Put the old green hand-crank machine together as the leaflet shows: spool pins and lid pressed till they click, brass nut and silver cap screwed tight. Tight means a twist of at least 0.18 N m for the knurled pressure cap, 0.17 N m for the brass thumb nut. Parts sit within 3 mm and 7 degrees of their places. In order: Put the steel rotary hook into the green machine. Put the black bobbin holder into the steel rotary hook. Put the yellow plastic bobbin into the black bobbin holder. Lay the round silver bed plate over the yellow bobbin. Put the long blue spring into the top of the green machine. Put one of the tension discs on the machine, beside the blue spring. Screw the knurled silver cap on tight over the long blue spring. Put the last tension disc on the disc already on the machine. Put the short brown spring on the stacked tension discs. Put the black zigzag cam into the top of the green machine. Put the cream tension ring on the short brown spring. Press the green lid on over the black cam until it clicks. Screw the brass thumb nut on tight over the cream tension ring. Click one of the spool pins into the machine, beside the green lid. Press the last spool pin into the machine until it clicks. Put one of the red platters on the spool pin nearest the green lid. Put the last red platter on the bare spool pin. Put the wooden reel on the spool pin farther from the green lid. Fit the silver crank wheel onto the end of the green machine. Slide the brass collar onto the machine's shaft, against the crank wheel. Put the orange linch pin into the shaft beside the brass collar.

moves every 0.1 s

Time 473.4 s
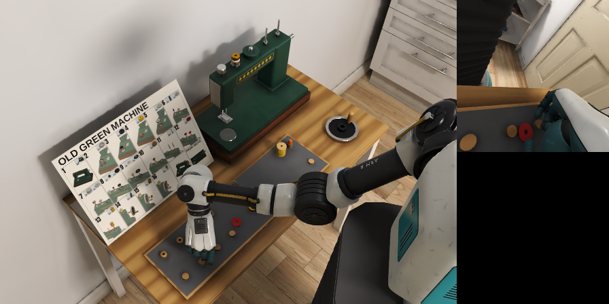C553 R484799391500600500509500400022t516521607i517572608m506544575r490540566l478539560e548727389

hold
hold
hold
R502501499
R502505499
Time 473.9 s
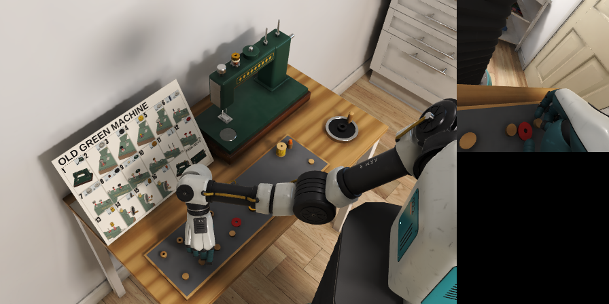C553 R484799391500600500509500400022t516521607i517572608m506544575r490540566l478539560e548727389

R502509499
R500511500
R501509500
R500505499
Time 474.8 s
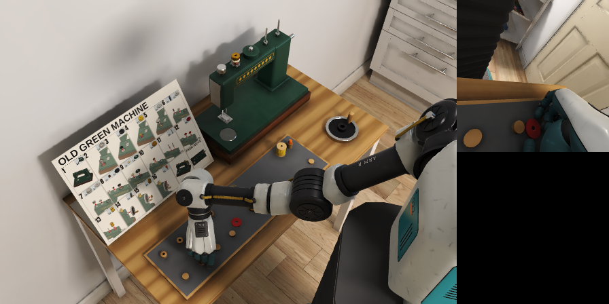C553 R484804391500600500509500400022t516521607i517572608m506544575r490540566l478539560e546725390

hold
R500499499i501495500
Rt500502500i500495500
Ri500495500
Rt500498500i500499500
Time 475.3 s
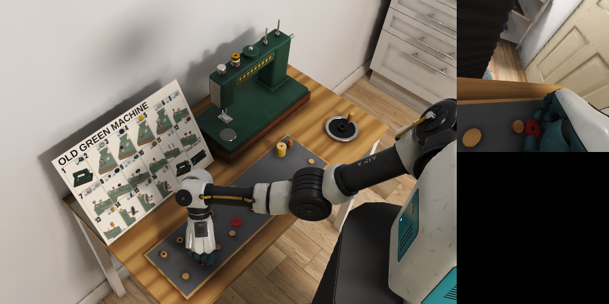C553 R484804391500600500509500400014t517525606i517566608m506544575r490540566l478539560e545725390

Rt500501499i500498499m500500497r500500498l501500498
Rt500502499r500500497
R500496499t500504499i500496499m500500497r500500497l501500497
R501491499m500500497r500500497
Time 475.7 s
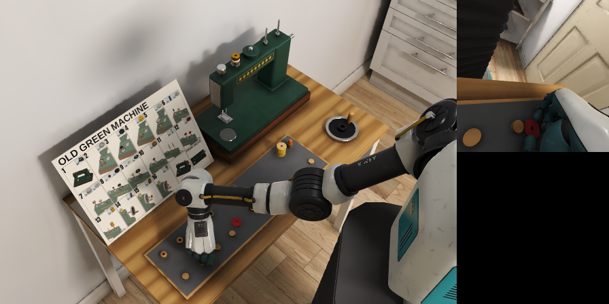C553 R484804392500600500509500400014t517526606i517566608m506544571r490540563l479539557e546725390

R501484500500501500500t500504499i501495498m500500497r500500497l500500498
R502478503500502500500m500500497r500500497l500500498
R504474512501506500500m500500497r500500497l500500498
R507474521501510500500m500500497r500500497l501501498
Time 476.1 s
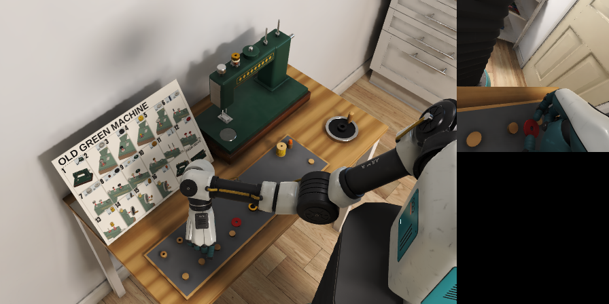C553 R485795395500600500503500400013t517526607i517566608m506544567r490540560l479540555e550729390

R509475531500514500500
R510476537499517500500m500500497r500501498l500501498
R511476542500519500500
R512476542500520500500
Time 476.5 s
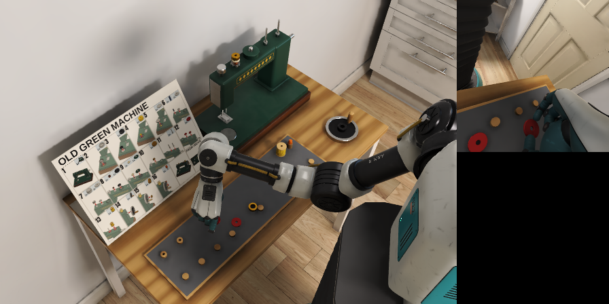C553 R489786410500600500479500402013t517526607i517566608m506544564r490541557l479541552e561733400

R512476541500520500500m500501499r499501499l500501499
R512476540500519500500
R511476540500519500500
R512476542500520500500
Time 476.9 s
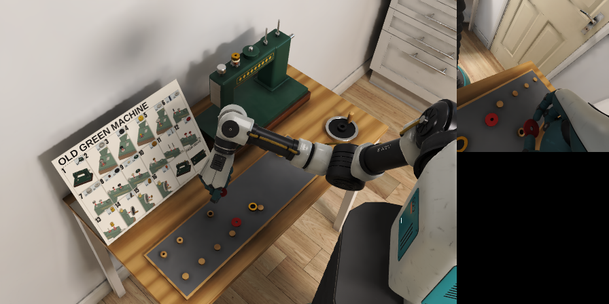C553 R494777427500600500453500412014t517526607i517566608m506545563r490542557l478542552e572733414

R512476541500520500500
R512476541500519500500
R512476541500519500500
R511476541500519500500
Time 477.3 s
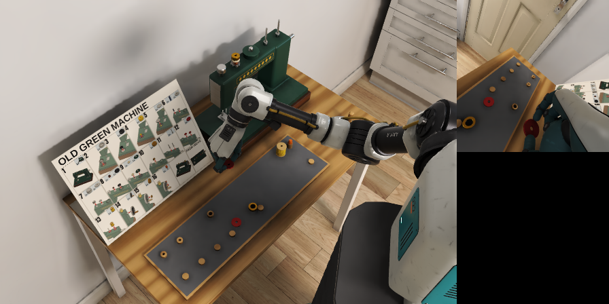C553 R499768444500600500431500428014t517526607i517566608m506545563r490542557l478542552e583728429

R511477538500518500500
R510479535500517500500
R508484527500513500500
R505488518500509501500
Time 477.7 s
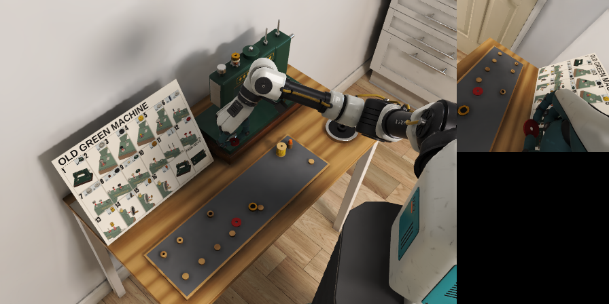C553 R503761457500600499417500444014t517526607i517566608m506545563r490542557l478542552e592720440

R502494508
R501497502501501500500
hold
hold
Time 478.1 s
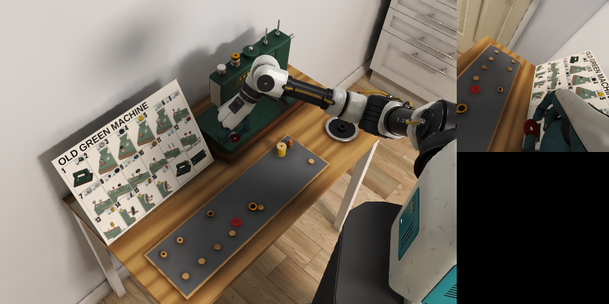C553 R503760459500600500416500445014t517526607i517566608m506545563r490542557l478542552e594718442

hold
B497498502
B492495505
B486491509
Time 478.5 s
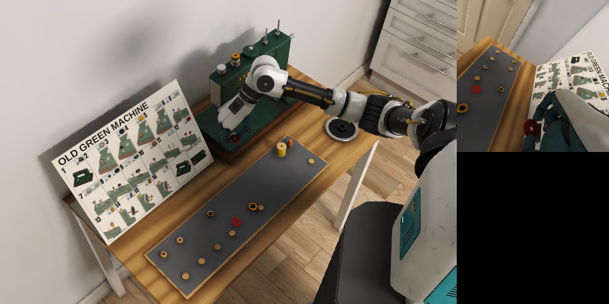C553 R504760459500600500417500444014t517526607i517566608m506545563r490542557l478542552e595718442

B480487512
B475483515
B471480517
B468478520
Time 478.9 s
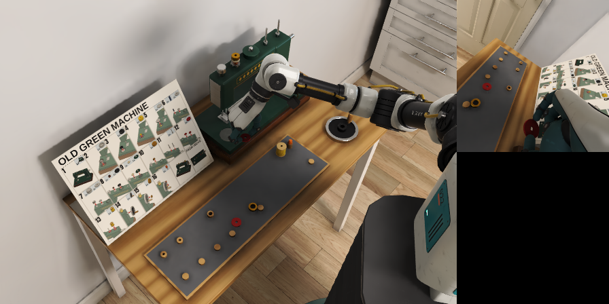C553 R512760460500600500420500441014t517526607i517566608m506545563r490542557l478542552e602718447

B465477522
R499498498 B462475523
B460473524
B460473524
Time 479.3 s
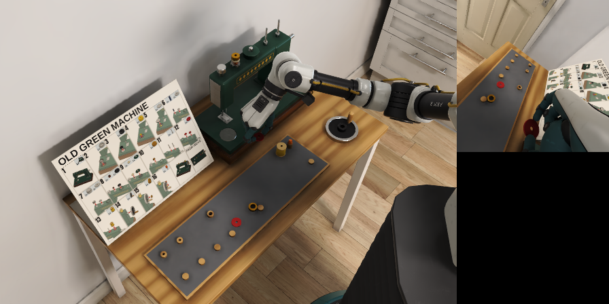C553 R521760460500600500424500435014t517526607i517566608m506545563r490542557l478542552e612718454

B461474525
B463475524
B464475522
B467478520
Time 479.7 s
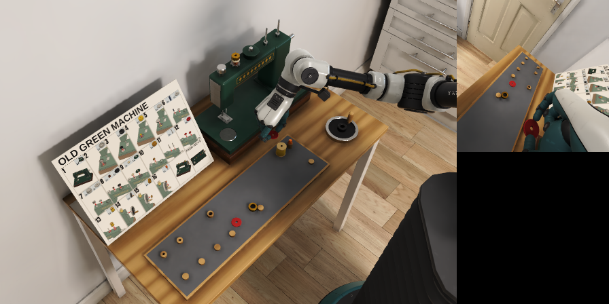C553 R531760462500600500429500430014t517526607i517566608m506545563r490542557l478542552e623718462

B471481518
B475483515
B480487512
B486491509
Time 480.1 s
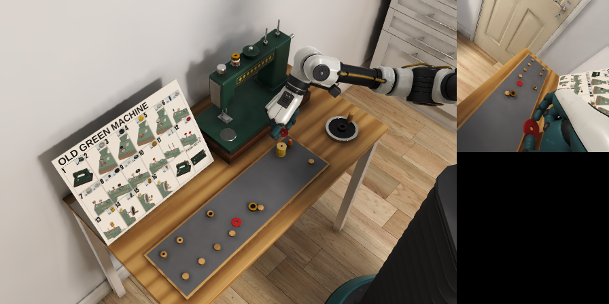C553 R538760464500600500432500427014t517526607i517566608m506545563r490542557l478542552e629718468

B491494506
hold
hold
R499498500 B500500500
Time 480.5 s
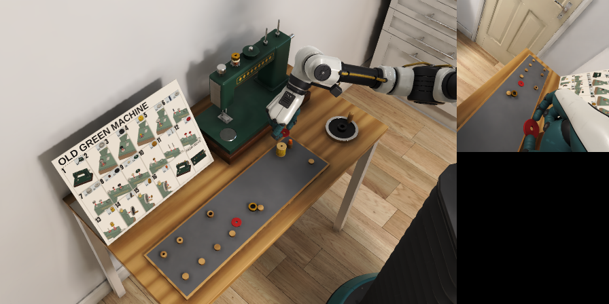C553 R538760464500600500432500426014t517526607i517566608m506545563r490542557l478542552e630718469

R500495505500503500500
R501491513500506500500
R502484524500511500500
R501478533500516500500
